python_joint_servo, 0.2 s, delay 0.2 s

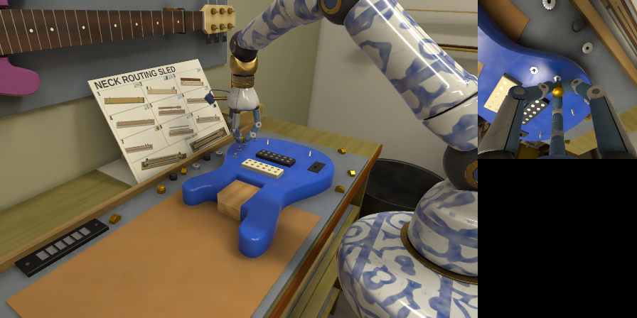R joints 4 44 -20 76 15 62 52, 596 -152 100, 0 0 -100, 21 -98 0, 16, tips 0 -14 146, 15 8 146, -14 8 146. Torso joints 591. Base. Camera 139 558 459, 49 -75 -45, -83 -56 3
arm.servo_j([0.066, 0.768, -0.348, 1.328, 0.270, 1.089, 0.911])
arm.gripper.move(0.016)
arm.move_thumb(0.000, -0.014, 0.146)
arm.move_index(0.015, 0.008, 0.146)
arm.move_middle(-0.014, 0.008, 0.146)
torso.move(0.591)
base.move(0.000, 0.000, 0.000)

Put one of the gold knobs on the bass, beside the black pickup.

arm.servo_j([0.061, 0.774, -0.346, 1.326, 0.271, 1.084, 0.916])
arm.gripper.move(0.001)
arm.move_thumb(0.000, -0.007, 0.142)
arm.move_index(0.005, 0.003, 0.142)
arm.move_middle(-0.004, 0.002, 0.141)
